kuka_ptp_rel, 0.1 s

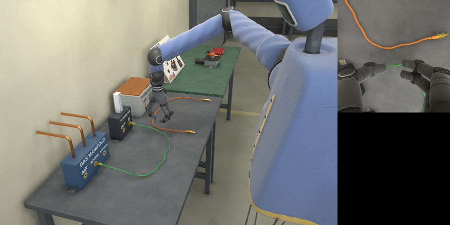R joints 109 61 -125 108 -70 3 -29, 686 -474 85, 1 0 -100, -96 29 -1, 33, tips 0 -28 159, 15 27 160, -15 27 160. Torso joints 758. Base. Camera 181 858 900, 28 -83 -48, -95 -30 -3

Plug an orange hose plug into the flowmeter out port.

PTP_REL {A1 0.54, A2 1.05, A3 -0.41, A4 1.49, A5 -0.32, A6 -0.71, A7 -9.09}
GRIP(33.1)
